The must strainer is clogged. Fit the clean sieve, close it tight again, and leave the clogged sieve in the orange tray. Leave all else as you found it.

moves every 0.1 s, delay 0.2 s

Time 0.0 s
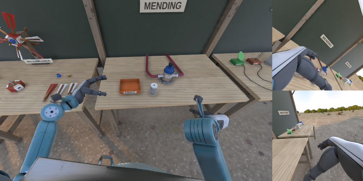C549 R579606308517570569597500477096t515488623i521606624m504606625e572616229 L462592339598503520520497402096t515512623i521394624m504394625e415613236

hold
B502499501
B509495503
B518490505
B528486507
B536482510
B543478512
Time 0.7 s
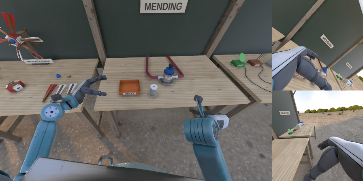C549 R579606308517570569597500477096t515488623i521606624m504606625e571617228 L462591339598503520520497402096t515512623i521394624m504394625e415613236

B548474514
B553472515
B557470516
B560469516
B560469517
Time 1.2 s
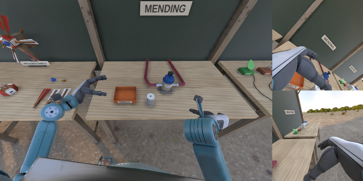C549 R579606308517570569597500477096t515488623i521606624m504606625e569617226 L462591339598503520520497402096t515512623i521394624m504394625e413613234

B560470517
B558471516
B554472515
B549474514
B543478512
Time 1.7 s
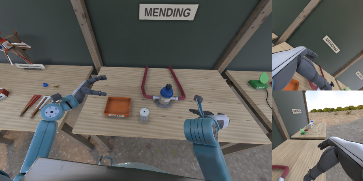C549 R579606308517570569597500477096t515488623i521606624m504606625e570616225 L462592339598503520520497402096t515512623i521394624m504394625e413613234

B536482510
B528485508
B520489506
B511494503
hold
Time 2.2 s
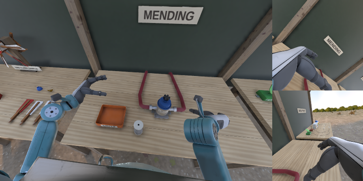C549 R579606308517570569597500477096t515488623i521606624m504606625e571616227 L462592338598503520520497402096t515512623i521394624m504394625e414613235

hold
hold
hold
hold
hold
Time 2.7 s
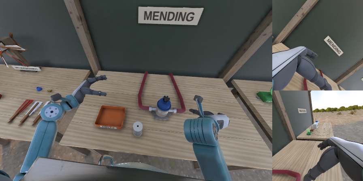C549 R579606308517570569597500477096t515488623i521606624m504606625e572617229 L462591339598503520520497402096t515512623i521394624m504394625e415613237

hold
hold
Ri499500500m500495500
Ri497500500m500471496
Ri495500500m501447477
Rm502449460
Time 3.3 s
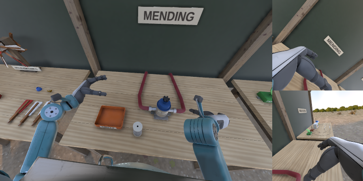C549 R579606308517570569597500477096t515488623i521606624m504605625e572616229 L462592339598503520520497402096t515512623i521394624m504394625e415613236

Ri497500500m502471456
Rm501490473
hold
Rm500499497
hold
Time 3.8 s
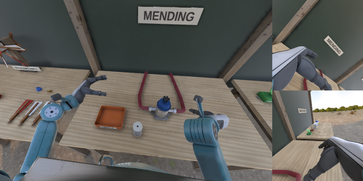C549 R579606308517570569597500477072t515488623i515605624m506544578e572616229 L462592339598503520520497402096t515512623i521394624m504394625e415613236

L502500501
L506500502499501500500
L512500505498502500500e497500509
L518500508497503500500e495499514
L524501510497504501500e495499519
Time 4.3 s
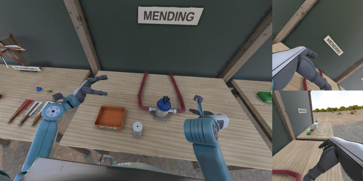C549 R579606308517570569597500477071t515488623i515605624m506543575e572616229 L464592339598503519519496402096t515512623i521394624m504394625e415613237

L530501511496505501500e495498524
L535502512496505502500e494497528
L538502512496505503500e493495531
L540504511496505505500e492492534
L540506509496504506500e491489535
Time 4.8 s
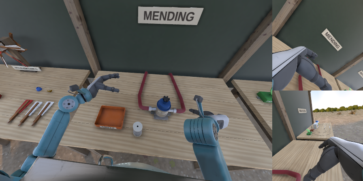C549 R579606308517570569597500477071t515488623i515605624m506543575e572616229 L479592344599506510511490401096t515512623i521394624m504394625e413612248

L538509507497503507500e490487536
L535512506498503509500e489484536
L530515505499503510500e489481536
L524517505500502510500e488478534
L517520505501501510500e487476532
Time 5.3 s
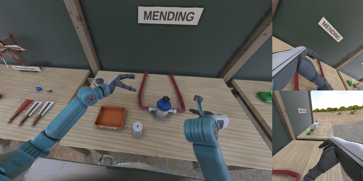C549 R579606308517570569597500477071t515488623i515605624m506543575e572617229 L499598348598520503506486401096t515512623i521394624m504394625e408606267

L510522505502500511500e487474529
L502524505503500511500e487473526
L495524506504500510500e487472523
L489524507504500510500e487473519
L484523507503500509500e488474516
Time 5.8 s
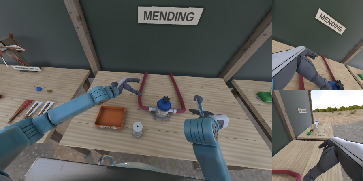C549 R579606308517570569597500477071t515488623i515605624m506543575e572616229 L504610351593538503507491401096t515512623i521394624m504394625e402594283

L481521506502500509500e488475513
L478519506502500508500e489477510
L478516506502500507500e490479508
L479514505501500506500e492483506
L483511504501500505500e494486504
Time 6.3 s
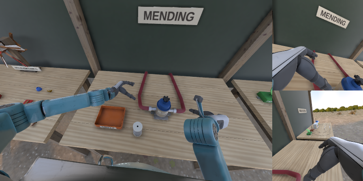C549 R579606308517570569597500477071t515488623i515605624m506543575e572617229 L494621355586551506508498400096t515512623i521394624m504394625e396581290

L486508503500500504500e495489503
L490505502500500503500e497493502
L495503501e498496501
hold
hold
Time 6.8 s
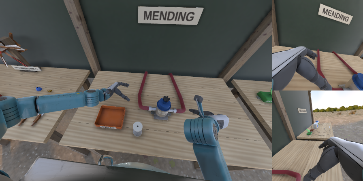C549 R579606308517570569597500477071t515488623i515605624m506543575e572617229 L486626356582557507509500400096t515512623i521394624m504394625e393574292

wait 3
R500499501
R499497505502499499500
R498494510505498498500
R496490516508497497500
R493486522511495496500e507498510
